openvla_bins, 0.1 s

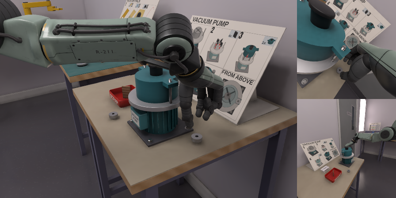R 125 48 637, 5 90 44, 68 -35 64, 40, tips 20 27 148, 31 86 150, 8 85 149, -13 49 80. Base. Camera 405, -6 -90 -44

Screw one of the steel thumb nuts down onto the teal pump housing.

129 133 131 128 128 128 89 128 128 128 128 128 128 128 128 128 128 128 128 128 128 128
